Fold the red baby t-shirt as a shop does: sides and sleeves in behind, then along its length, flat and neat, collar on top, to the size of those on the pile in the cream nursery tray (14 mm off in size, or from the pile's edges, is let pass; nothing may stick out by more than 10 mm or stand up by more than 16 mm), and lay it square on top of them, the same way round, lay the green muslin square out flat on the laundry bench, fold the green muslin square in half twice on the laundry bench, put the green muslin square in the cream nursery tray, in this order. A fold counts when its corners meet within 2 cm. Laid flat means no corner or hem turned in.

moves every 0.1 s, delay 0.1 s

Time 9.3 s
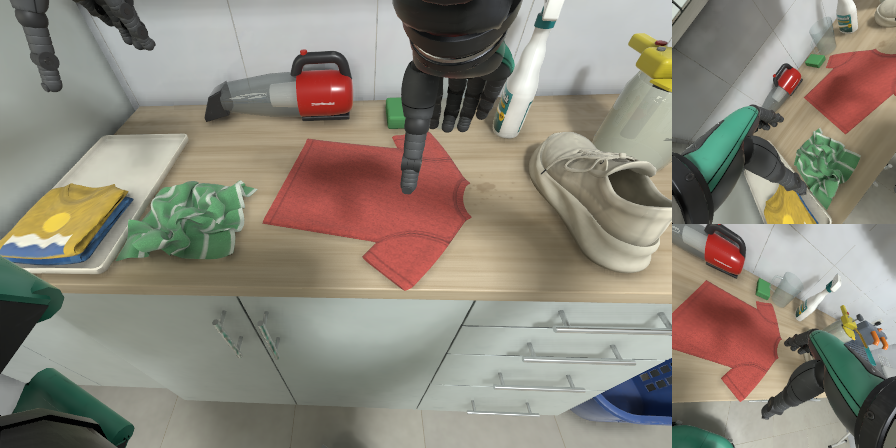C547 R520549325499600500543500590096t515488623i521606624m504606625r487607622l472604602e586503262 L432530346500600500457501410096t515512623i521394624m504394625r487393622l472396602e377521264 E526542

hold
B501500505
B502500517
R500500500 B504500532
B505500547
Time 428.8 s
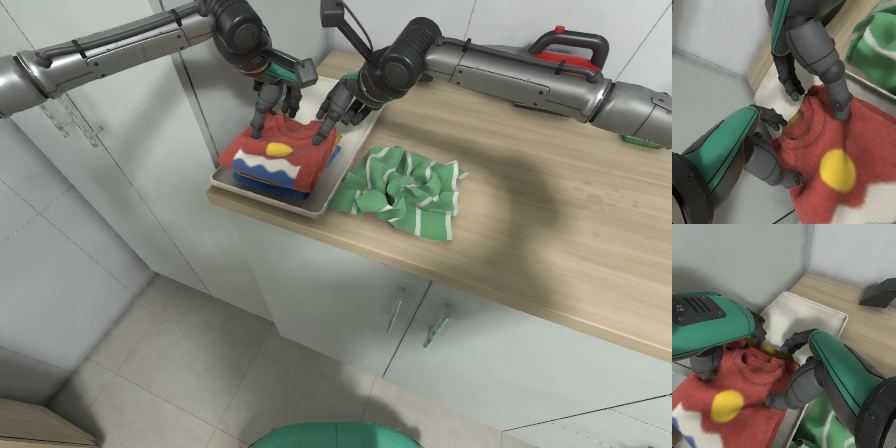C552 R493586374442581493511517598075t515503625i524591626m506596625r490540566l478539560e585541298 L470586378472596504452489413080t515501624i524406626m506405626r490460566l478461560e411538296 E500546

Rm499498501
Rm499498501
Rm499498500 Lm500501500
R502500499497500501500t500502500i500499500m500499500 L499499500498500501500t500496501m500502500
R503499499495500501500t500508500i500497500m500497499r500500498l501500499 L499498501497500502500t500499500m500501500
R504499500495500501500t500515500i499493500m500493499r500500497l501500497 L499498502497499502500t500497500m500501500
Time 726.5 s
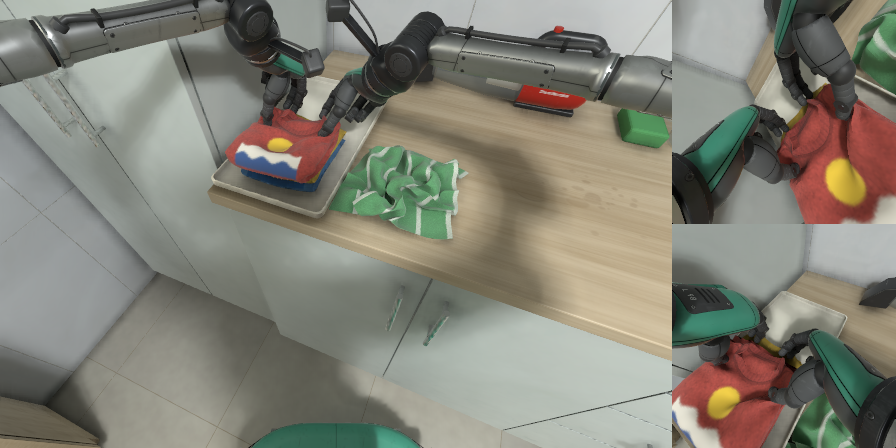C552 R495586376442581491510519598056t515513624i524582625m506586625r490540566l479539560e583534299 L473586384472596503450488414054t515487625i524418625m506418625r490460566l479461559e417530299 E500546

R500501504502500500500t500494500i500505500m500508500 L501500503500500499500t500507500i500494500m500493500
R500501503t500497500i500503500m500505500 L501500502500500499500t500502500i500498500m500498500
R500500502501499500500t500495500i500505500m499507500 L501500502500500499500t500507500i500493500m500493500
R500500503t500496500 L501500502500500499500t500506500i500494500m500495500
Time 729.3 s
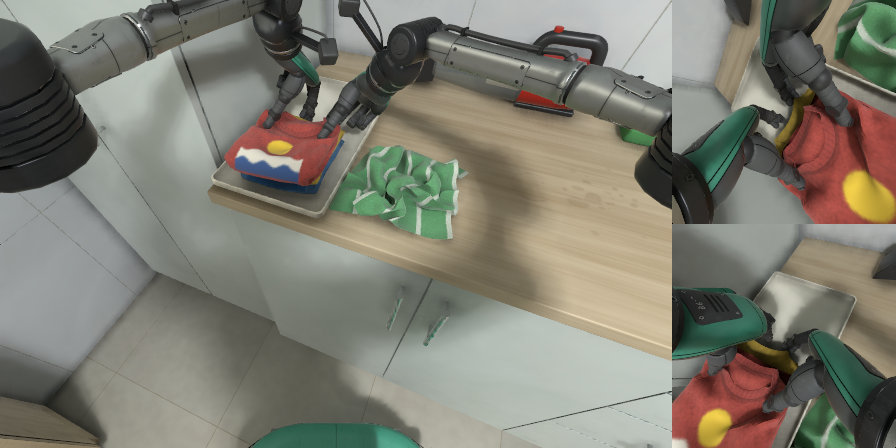C552 R495592380436573476512541591089t516495625i524599626m507599625r490540566l479539560e576539301 L476591386460591485444463426093t515506625i524396625m506400626r490460566l479461559e439533304 E500546

R499501498498499500500t500515502i499494501m500493501r500500497l500500497 L499500498499501501500t500492501m500504500r500500497
R498501498498499500500t500515501i499493501r500500497l501500497 L499500498499501501500t500492501i500505501m500504500r500500497l501500497
R499500498498499500500t500516500i499492501m499492500r500500497l501500497 L499500498499501501500t500493500i500505501r500500497
R499500498498499500500t499510500m499495500r500500497 L499500498499501501500t500493500i500505501m500503500r500500497l501499498
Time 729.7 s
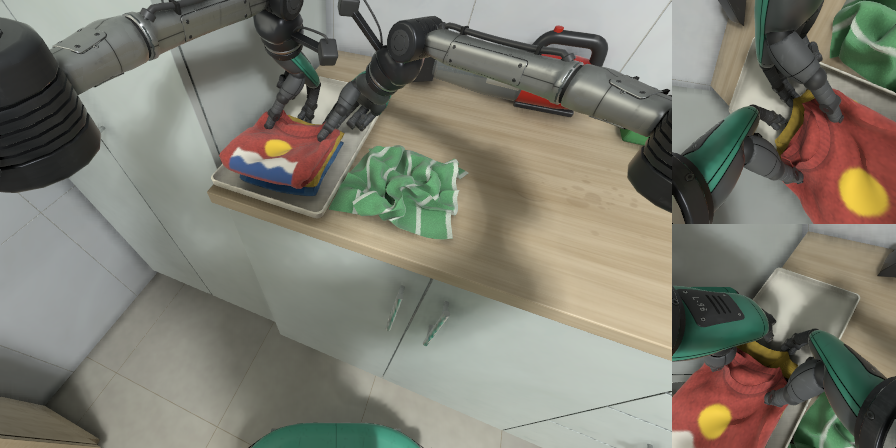C552 R495592379436572473510543590074t517506626i523594626m507595626r490540563l479539557e575540301 L476591386459590485443462428081t515498626i523400626m506404626r490460563l479461557e439533304 E500546

R499500499498499500500t499511499i500493500m500493499r500500497l500500498 L500500498499502501500t501491500i500505501m500504500r500500497l500500498
R499501498498498500500t498507499r500500497l500500498 L500500498499502501500t501493500m500504500r500500497l500500498
Rt498508499i500494500m500494500r500500497l500500498 L499500499499501501500t501490500i500506501m500505500r500499497l500500498
R499500499499499501500t496487498i501503499m500503500r500500505l500500504 L499500499499501501500t501489499i500507500m500506499l500499498
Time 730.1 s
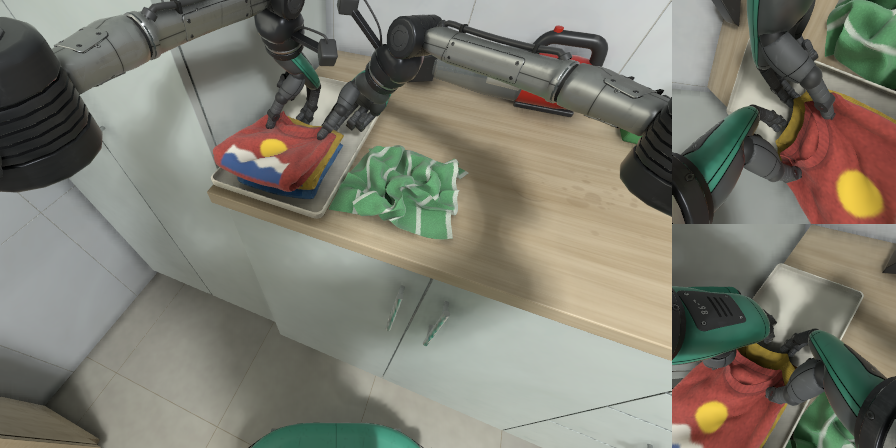C552 R495592378437571469509546588064t518511626i523590626m506590625r490540560l479539554e573540302 L475591385457589484442459430071t515493626i523404627m506408625r490460560l479460554e439533304 E500546

Rt495485498i501504499m500504500 Lt501488499i500507500m500506499
Rt495485498i501505499m500505500r500501504 Lt500512498i501497498m500495500r500500504l500501503
Rt497490498i500502499m500503500r500500502l500500502 Lt499515498i500498498m500492500
Rt499498500i499500500r500500501l500500502 Lt499516498
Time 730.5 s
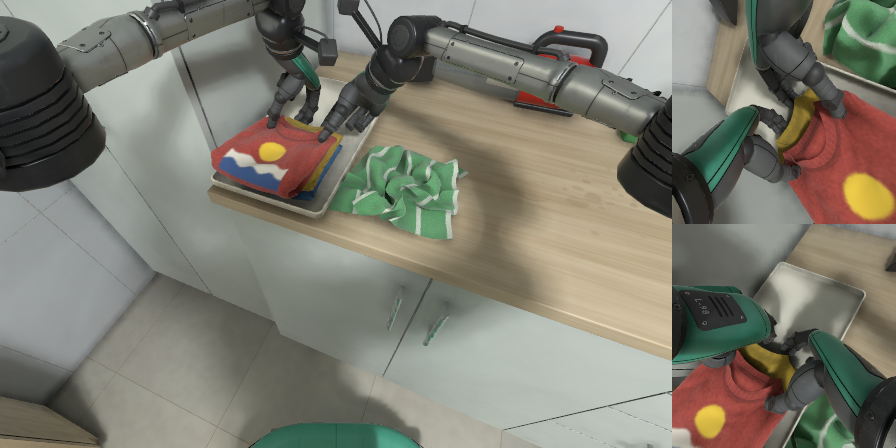C552 R495592378436570468508547588081t514497624i524594625m506592625r490540565l479539558e573540302 L475591384456588484442458430070t515493625i524406626m506410625r490460560l479460554e440533304 E500546

R500500500t501504500i500499500l500500501 Lt500511498m500497500r500500502l500500502
Rt501506501 Lt500501500i500501500r500500502
Lt500497501m500501501l500500502
Rm500503500 Lt500495501m500501500r500500502
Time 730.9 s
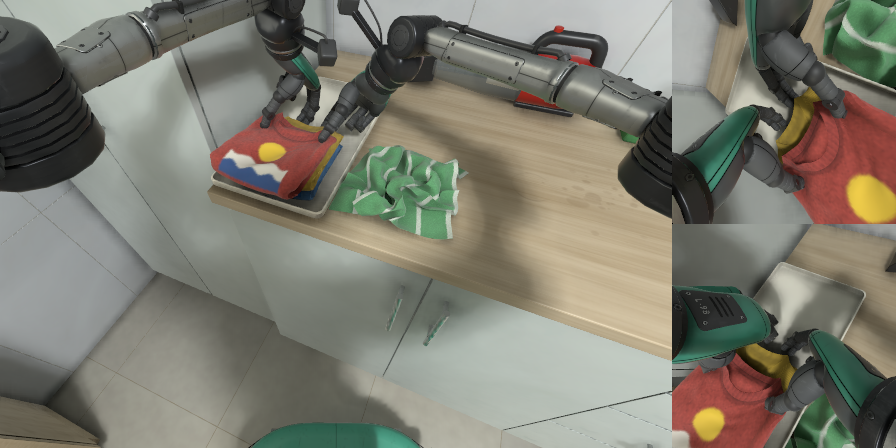C552 R495592378436570468508547588079t514499624i524593625m506593625r490540566l479539559e573540302 L475591385456588484442458430084t515505623i523406625m506405625r491460563l478461557e440533304 E500546

Li500500501r500500502l501500502
Rt501502500i500499500m500502500 Li500501501
R500501500501500500500t501503501m499501501 L500500500501500499500t500498500m500501500
R500502500503500500500i500498501 L500501500502500498500i501500500
R500502500505500500500i500499500m500499500 L500501499503500498500t500496501i500500499m500502500
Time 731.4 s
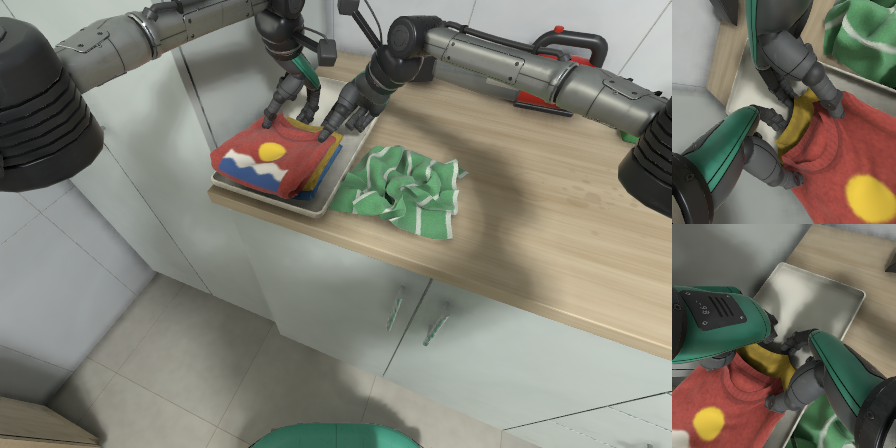C552 R495592378436571469508546588077t515500624i524593625m507593625r490540566l479539559e573540302 L475591385457589484441459430079t515501624i524407626m506406625r491460565l479461559e439533304 E500546

R500502499505500500500t500501500i500499500 L500501499504501498500t500499500m500501500
R500502499504500500500m500499500 L500501499503501498500t501498500i500501500
R500502500503500500500t499510501i500496501m500496500r500501499l500500499 L499501500502500499500t501499500
R500502500t499517501i499493501m500493500r500500497l501500497 L499501501502500499500t500497500
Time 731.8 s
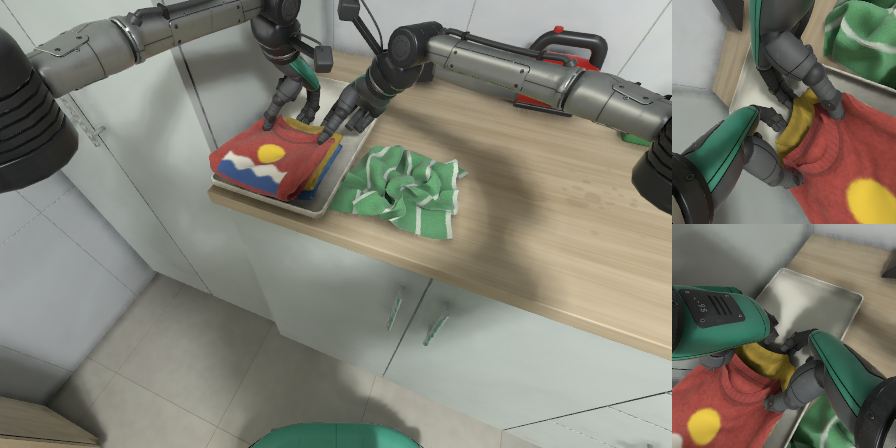C552 R495592378436572474508540591078t516498624i524591625m506592625r490540566l479539559e576541301 L475591384459591489440464429079t515501624i524407625m506407625r491460565l479461559e434533304 E500546

R500502500501500500500t499505501i500498500m500499500r500500501l501500500 Lm500501500
R500502501t498508500i500496500m500497500r499500500l500500499 Lt500493501i500502500m500502500
Rt498513499i500492499m500494499r499501498l500501498 L500501500499501500500t500488501i499505500m500504500r500500498l500500499
R500501501499499500500t498515500i499492500r500500497l500500497 Lt500482501i499508501m500507500r500500497l500500497
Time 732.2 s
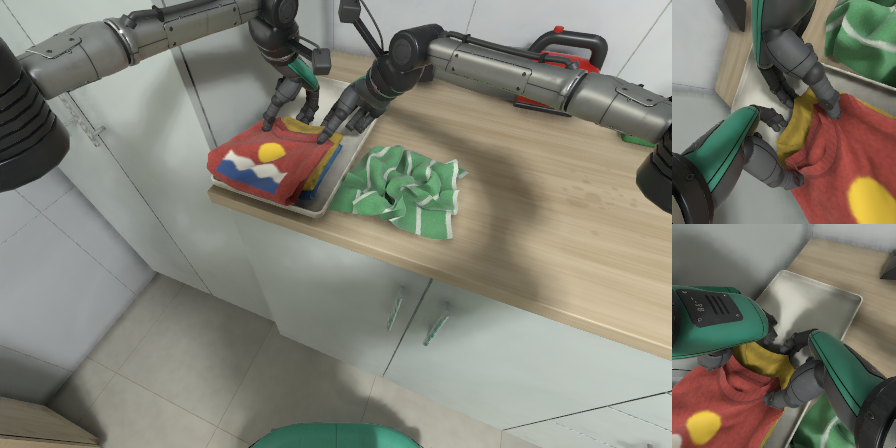C552 R495592378436572475508539592070t517503625i524589626m506589625r490540565l479539558e577541301 L475591385460591491440466428079t515502624i524407625m506408625r491460565l479461559e433533304 E500546

Rt499519499i499489500m500491499r500500497l501501498 L500501501500502500500t501478500i499510500m500509499
R500501500499500500500t497499499i500501500m500501500r500500502l500500502 L500501501500502500500t501482500r499500497l501500497
R500501500499500500500t496497499i500501500m500501501r500500504l500499504 L499501500500502500500t501503500i500502500m500497501r499500502l500500502
R500501501499499500500t496503499i500497499m500498500r500500503l500499503 L499500500499502500500t501508500m500494501r500500502l500500502
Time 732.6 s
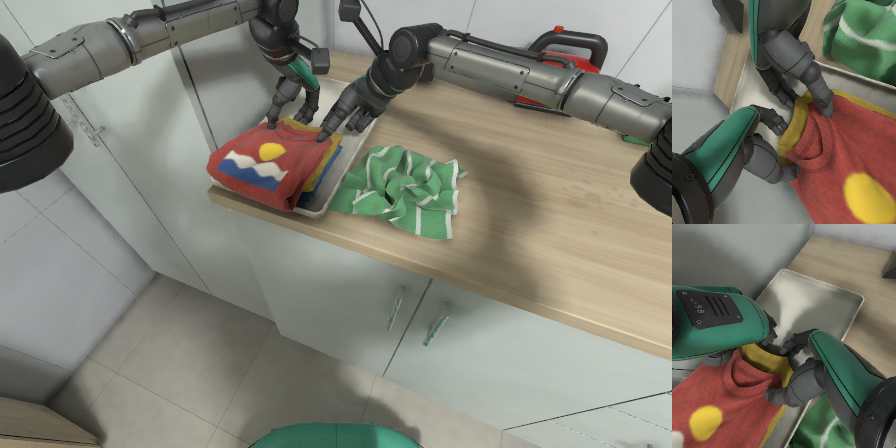C552 R495593378436572473507541591059t519510625i523585626m506584625r490540562l479540556e576541301 L475591385459591491438465430058t515488625i523412625m506417624r490460562l479461556e433534304 E500546

R500500501498499500500t496501500i501500500m500499500r500500502l500499502 L499500501499502501500i501503500m500497501r500500504
R499500501t498503500i501500500 L500500501499503501500t500505499i501503500m500499500l500500502
R499500501498499500500t499509500i500497500m500497500r500500499l501500500 L500500501499503501500t500502500i501501500
R499500501497499500500t500512500m500496500r500500497l501501498 L500500501499503501500t500499500i500501500m500501500
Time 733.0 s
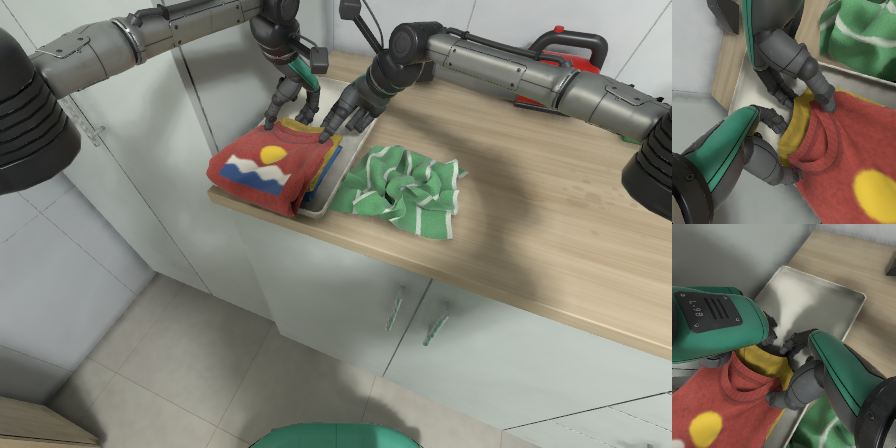C552 R495593379436571470506543590064t515506624i524585625m506584625r490540566l478539559e574541301 L475592385458590491436463432068t515496625i524412625m506413626r490460566l479461559e435534304 E500546

R500500502497500500500i499496500l501500497 L500500500499503501500t500492500i499504500m500504499r500500499l500500499
R499500501498500500500i500497500m500496500r500500497 L500499500499503501500t500485500i499508500m500507499r500500497l501500497
Rt499508499i500497500m500496499r500501498l500501498 Lt501478498i499512500m500510498
Ri500497500m500496499l500501499 Lt500502500i500501500m500498500r500500501l500500501
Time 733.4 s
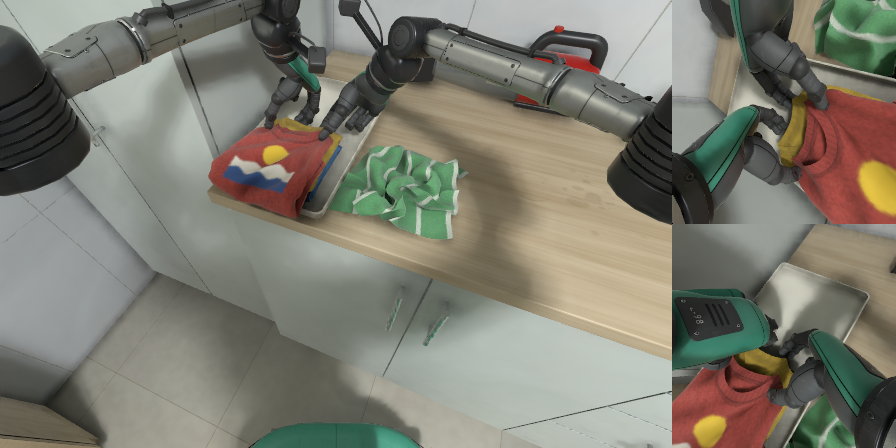C552 R494592379436569467505547588056t516511624i524582625m506582625r490540563l479539557e572542302 L475592385456589491434461436060t515490624i523414625m506416625r490460565l478461558e437534304 E500546

R501500500500500500500t499501500i500499500m500499500r500501503l500500503 Lt500508500i501499500m500495501l500500502
Rm500501500l500499503 L499500500t499511500
Rt498500500r500500502
Rr500500502l500500501 Lt500501500
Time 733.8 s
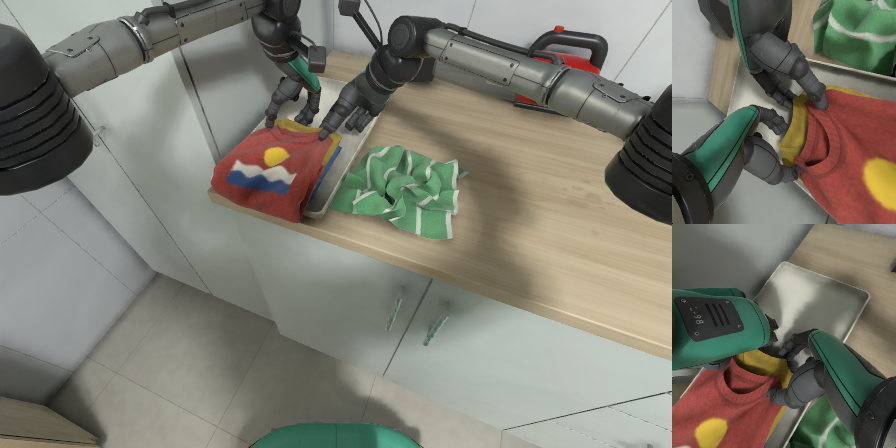C552 R494593379436569466505547588055t516511624i524581625m506581625r490541564l479539558e571542302 L475592385456589491434461436062t515492624i524414625m506415625r490460566l479461559e437534304 E500546

Rr500499501 Lt500499500
Rt498503500
Rt498504500 Lt500499500
Rt499505500 Li500501500
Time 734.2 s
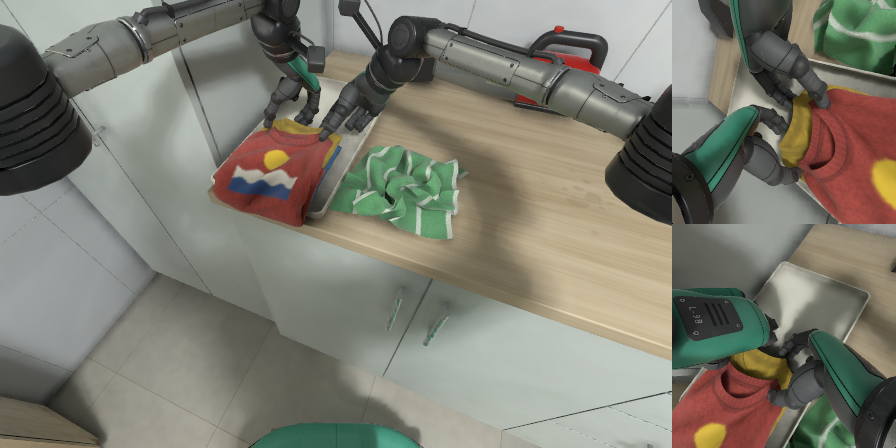C552 R494593379436569466505547588057t515509624i524582625m506582625r490540566l479539559e571542302 L475592385456589491434461436064t515493624i524414625m506414625r490460566l479461559e437534304 E500546

Rt499506500
hold
R500501500t499507500
Ri500499500 Li499501500
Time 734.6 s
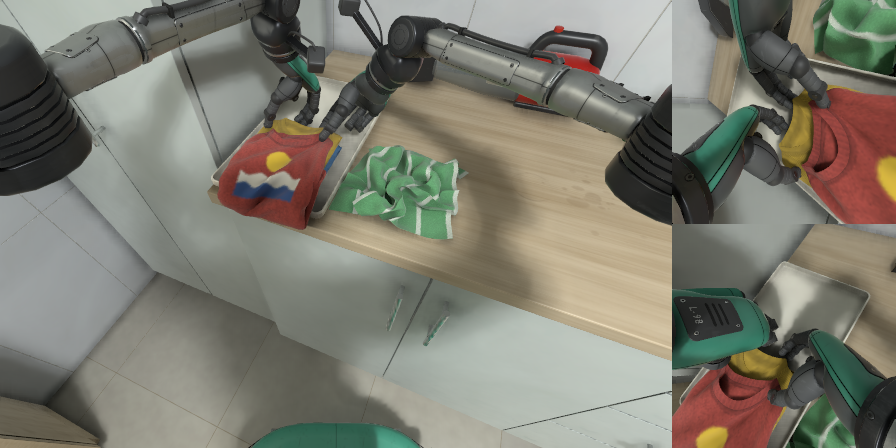C552 R494592379436569466505547588057t515510624i524582625m506582625r490540566l479539559e571542302 L475592385456589491434461436063t515493624i524414625m506414625r490460566l479461559e437534304 E500546

Rt499507500
Rt499508500
Li500502500
Rt500509499i500498500
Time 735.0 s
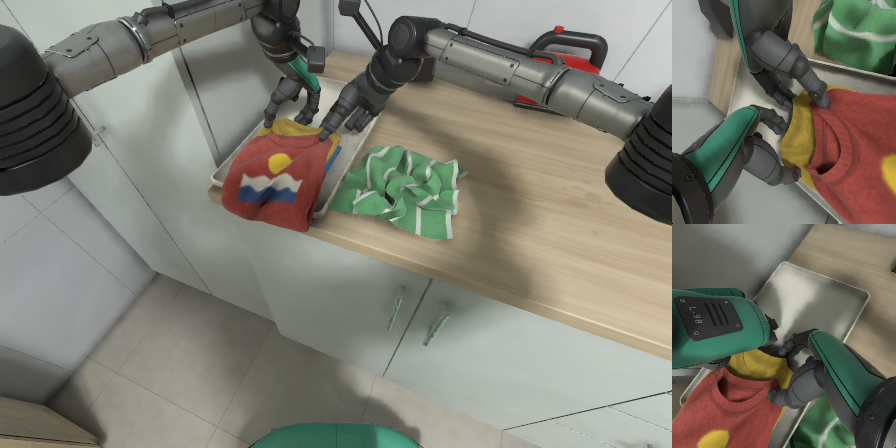C552 R494592379436569466505547588057t515510625i524582625m506582625r490540566l479539559e571542302 L475592385456589491434461436063t515493624i523414625m506414625r490460566l479461559e437534304 E500546

hold
Rt500509499i499498500
hold
Rt499508499 Li501502500
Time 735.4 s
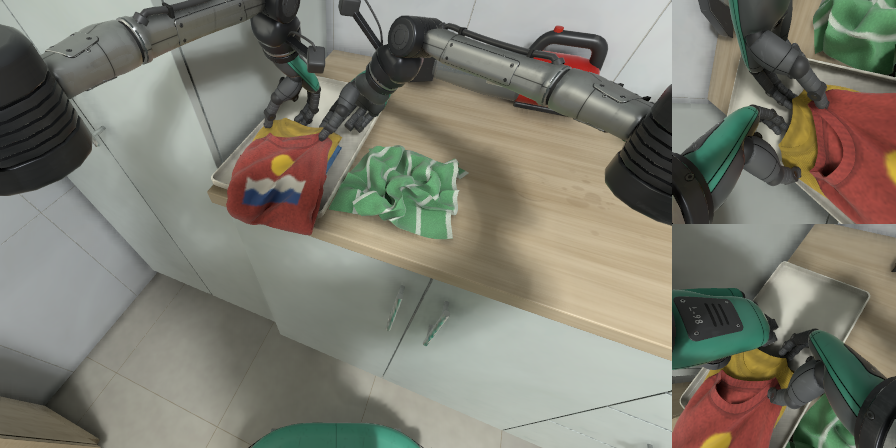C552 R494592379436569466505547588055t516512624i524582625m506582625r490540566l479539559e571542302 L475592385456589491434461436063t515493624i523414625m506414625r490460566l479461559e437534304 E500546

Ri500497500
Rt498508500
hold
hold
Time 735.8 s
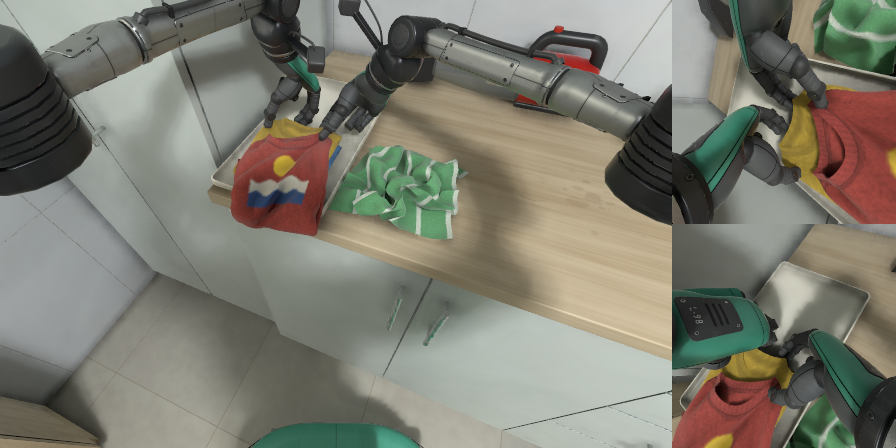C552 R494592379436569466505547588054t516512624i524582625m506582625r490540566l479539559e571542302 L475592385456589491434461436063t515493624i524414625m506414625r490460566l479461559e437534304 E500546

Li500502500
hold
Rt498509499
hold
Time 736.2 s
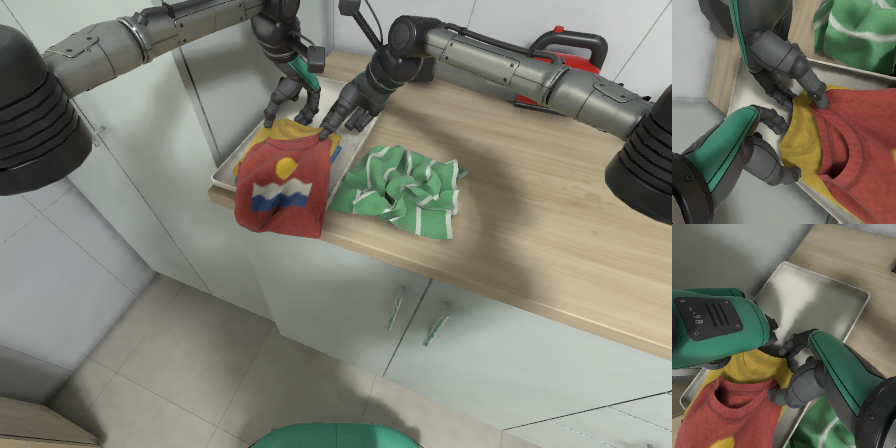C552 R494592379436569466505547588055t515511625i524582625m506582625r490540566l479539559e571542302 L475592385456589491434461436063t515493624i524414625m506414625r490460566l479461559e437534304 E500546

Rt498510499
hold
hold
hold
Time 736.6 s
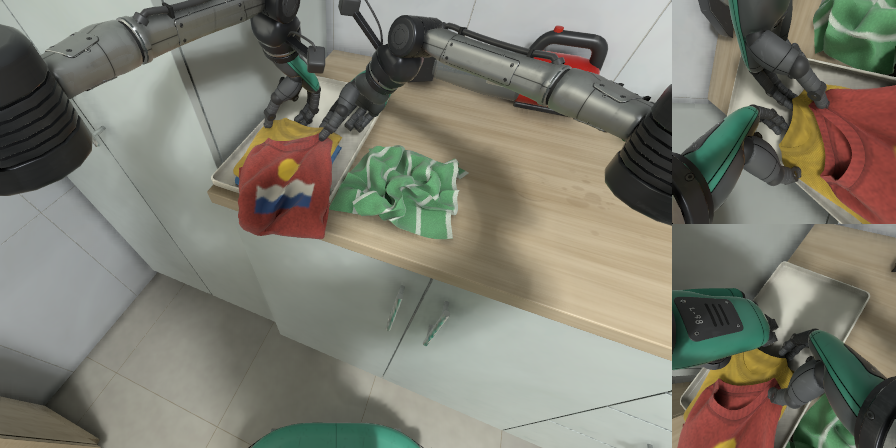C552 R494592379436569466505547588055t515512624i524582625m506582625r490540566l479539559e571542302 L475592385456589491434461436063t515493624i524414625m506414625r490460566l479461559e437534304 E500546

hold
Ri499497500
Rt498510499
Li499502500
hold
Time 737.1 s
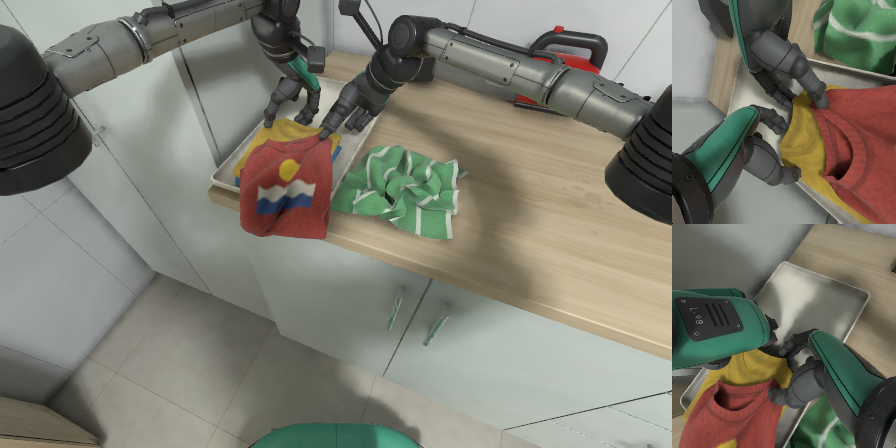C552 R494592379436569466505547588054t515512624i523582626m506582625r490540566l479539559e571542302 L475592385456589491434461436063t515493624i524414625m506414625r490460566l479461559e437534304 E500546

Ri500496499
hold
hold
Ri500496500 Li501502500
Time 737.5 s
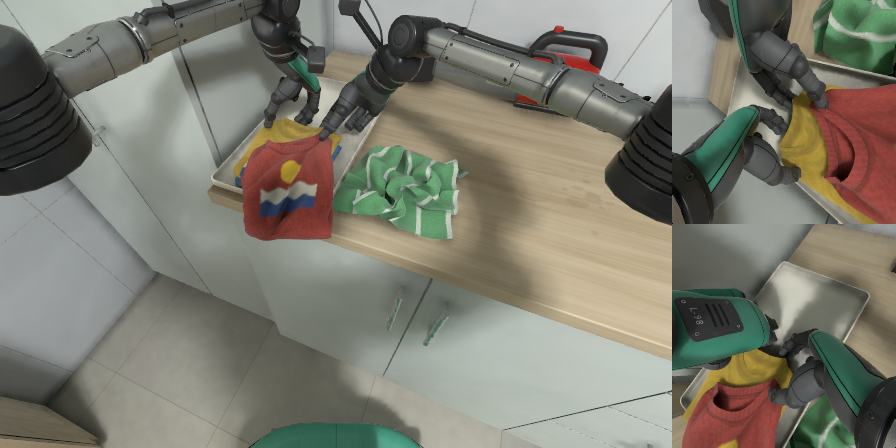C552 R494592379436569466505547588054t515512624i523582625m506582625r490540566l479539559e571542302 L475592385456589491434461436063t515493624i523414625m506414625r490460566l479461559e437534304 E500546

hold
hold
hold
hold
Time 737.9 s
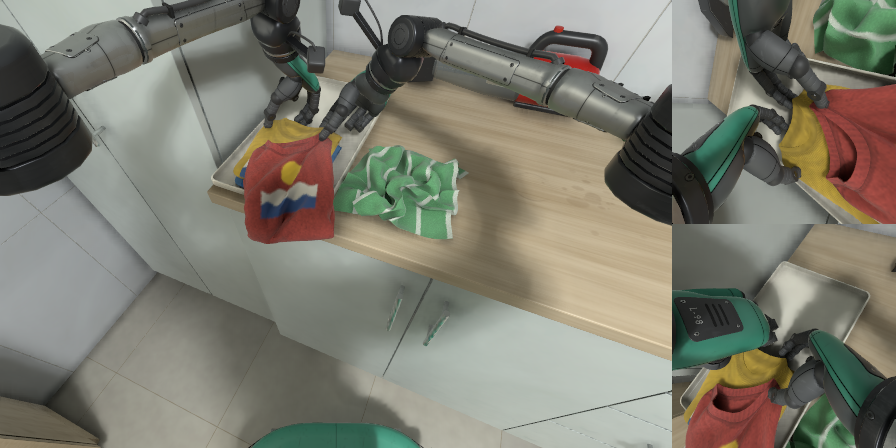C552 R494592379436569466505548588054t515512624i524582625m506582625r490540566l479539559e571542302 L475592385456589491434461436063t515493624i524414625m506414625r490460566l479461559e437534304 E500546

hold
Rt499510499
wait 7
Ri500495500
hold
hold
Rt498510499
hold
hold
Ri499496500
hold
Rt498510500
hold
hold
Rt498510499
hold
hold
hold
Ri500495499
hold
hold
hold
Rt498511498
hold
hold
hold
Li500502501
Ri499496500
hold
Rt498509499 Li500502500
Rt499509500
hold
Li500501499
hold
hold
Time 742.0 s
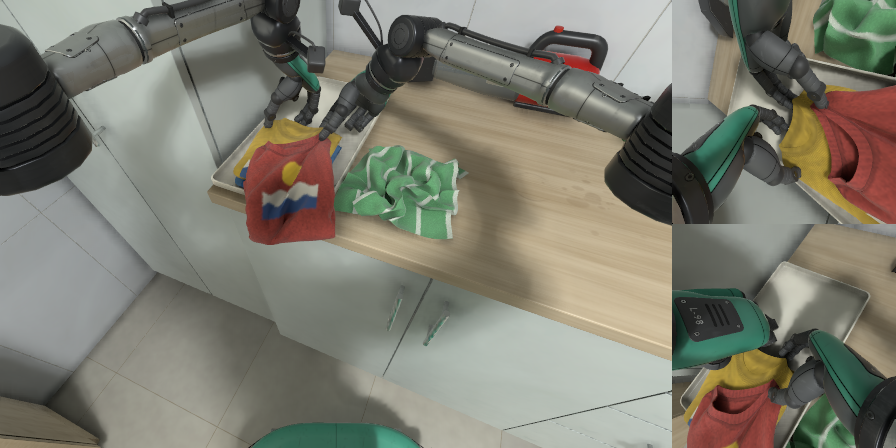C552 R494592379436569466505547588054t515512624i523581625m506582625r490540566l479539559e571542302 L475592385456589491434461436063t515493624i524415626m506414625r490460566l479461559e437534304 E500546

hold
hold
Ri500495500
Rt498509499
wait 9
Rt498510499i500496499
Li500501501
hold
hold
Li500502500
Ri499496500
hold
hold
Li500501499
hold
hold
